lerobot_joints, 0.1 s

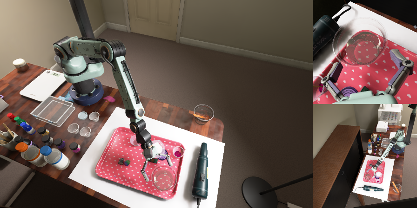R joints -36 67 -21 86 3 -19 -152, 561 176 45, 78 10 -62, 12 -99 0, 92. Camera 712 84 696, -56 27 -79, 42 91 1
{"j1.pos": -35.6, "j2.pos": 66.7, "j3.pos": -21.0, "j4.pos": 86.0, "j5.pos": 2.9, "j6.pos": -18.5, "j7.pos": -151.7, "grip.pos": 100}

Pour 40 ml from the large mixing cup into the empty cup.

{"j1.pos": -33.9, "j2.pos": 70.3, "j3.pos": -21.0, "j4.pos": 78.9, "j5.pos": 1.5, "j6.pos": -14.4, "j7.pos": -152.1, "grip.pos": 100}
